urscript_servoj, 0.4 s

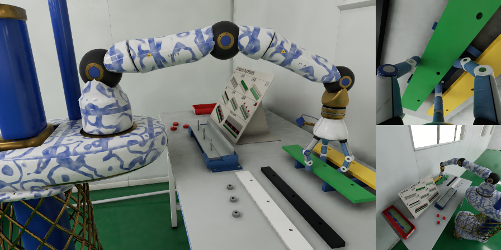R joints 12 73 0 44 -1 66 -11, 674 -135 36, -4 -1 -100, 100 -2 -4, 69, tips 0 -48 147, 34 20 146, -35 21 146. Torso joints 575. Base. Camera 165 -772 406, 16 94 -30, 98 -18 -4
servoj([0.2112, 1.2714, 0.0009, 0.7636, -0.0170, 1.1443, -0.1877])
rq_move(130)
set_thumb([0.000, -0.048, 0.147])
set_index([0.034, 0.020, 0.146])
set_middle([-0.035, 0.021, 0.146])
set_torso([0.575])
set_base([0.000, 0.000, 0.0000])

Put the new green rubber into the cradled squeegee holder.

servoj([0.2130, 1.1111, 0.0009, 0.9125, -0.0168, 1.1543, -0.1898])
rq_move(158)
set_thumb([0.000, -0.033, 0.145])
set_index([0.031, 0.009, 0.144])
set_middle([-0.031, 0.009, 0.144])
